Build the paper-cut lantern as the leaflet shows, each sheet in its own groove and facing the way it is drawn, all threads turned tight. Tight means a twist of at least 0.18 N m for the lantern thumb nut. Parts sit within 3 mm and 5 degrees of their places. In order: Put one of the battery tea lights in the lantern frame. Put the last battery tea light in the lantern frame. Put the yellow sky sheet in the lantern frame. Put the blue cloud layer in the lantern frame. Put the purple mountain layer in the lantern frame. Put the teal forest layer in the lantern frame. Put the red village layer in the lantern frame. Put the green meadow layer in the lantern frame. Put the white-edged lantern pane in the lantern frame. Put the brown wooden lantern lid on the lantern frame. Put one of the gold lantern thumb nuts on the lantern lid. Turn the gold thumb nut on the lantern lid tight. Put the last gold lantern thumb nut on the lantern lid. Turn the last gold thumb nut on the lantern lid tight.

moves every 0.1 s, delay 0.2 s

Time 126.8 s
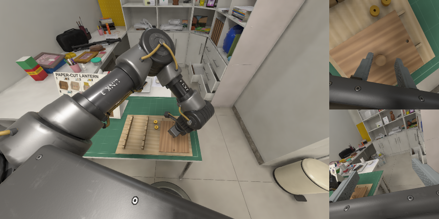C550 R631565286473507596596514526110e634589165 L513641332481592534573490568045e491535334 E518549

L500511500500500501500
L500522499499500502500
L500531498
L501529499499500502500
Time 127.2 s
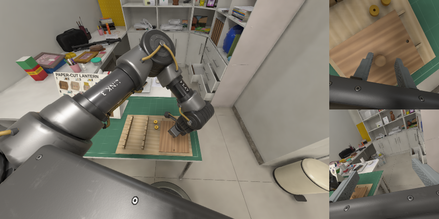C550 R631565286473507596596514526110e634589165 L513643332481592534573490568045e492535334 E518549

L500519499
L500508499
hold
hold
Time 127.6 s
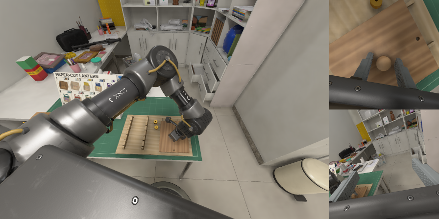C550 R631565286473508596596514526110e634589165 L513653332478592533573493568045e494545333 E518549

hold
L500500500500500500460
L500500500500500500460
L500500500500500500460
L499500500500500500461
hold
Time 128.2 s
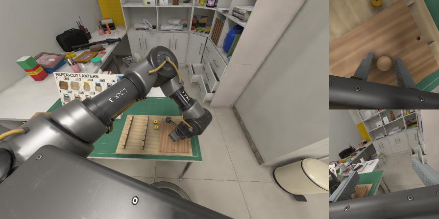C550 R631565286473507596596514526110e634589165 L513653332478592533573493568045e495545333 E518549

hold
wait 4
L500487500
L500474500500500499500
L500463500
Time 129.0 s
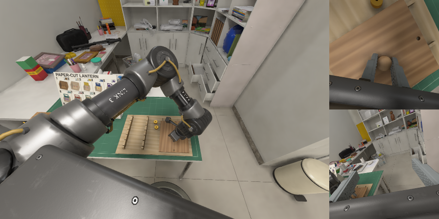C550 R631565286473507596596514526110e634589165 L513653332478592533573493568027e494545333 E518549

L500463500e492467500
L500474500e496476498
hold
L500498500
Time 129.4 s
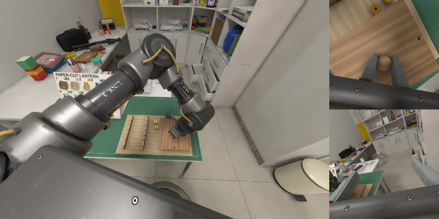C550 R631565286473507596596514526110e634589165 L513642331479592533573492568027e492536334 E518549

hold
hold
B500500504
B500500517
